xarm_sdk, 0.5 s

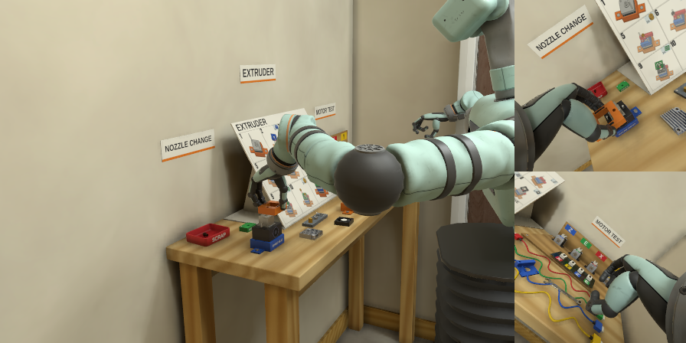R 218 -745 131, 43 5 -90, 89 -21 41, 12, tips 15 22 91, 15 56 92, 5 37 62. L 558 103 108, -8 -26 -96, -97 26 1, 35, tips 12 -15 105, 16 -62 105, 3 -62 105. Base. Camera 296 1050 404, 29 -93 -22, -96 -29 -4
right.set_servo_cartesian([218.3, -744.6, 131.2, 155.4, -7.8, 80.5])
right.set_gripper_position(123)
right.move_thumb(14.7, 22.1, 90.6)
right.move_index(14.6, 56.0, 91.7)
right.move_middle(5.4, 36.7, 62.2)
left.set_servo_cartesian([557.8, 103.0, 108.3, 179.7, -15.8, -104.9])
left.set_gripper_position(369)
left.move_thumb(12.3, -14.8, 104.5)
left.move_index(16.2, -62.3, 105.2)
left.move_middle(3.3, -62.4, 105.0)
base.move(0.0, 0.0, 0.0)

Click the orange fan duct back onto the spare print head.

right.set_servo_cartesian([217.4, -744.6, 131.5, 155.3, -7.9, 80.5])
right.set_gripper_position(122)
right.move_thumb(14.9, 21.5, 90.9)
right.move_index(14.6, 55.9, 91.8)
right.move_middle(5.4, 36.0, 62.8)
left.set_servo_cartesian([578.9, 77.8, 102.3, 180.1, -15.9, -105.4])
left.set_gripper_position(216)
left.move_thumb(18.0, -61.9, 80.5)
left.move_index(17.1, -29.3, 91.3)
left.move_middle(4.1, -43.6, 98.0)
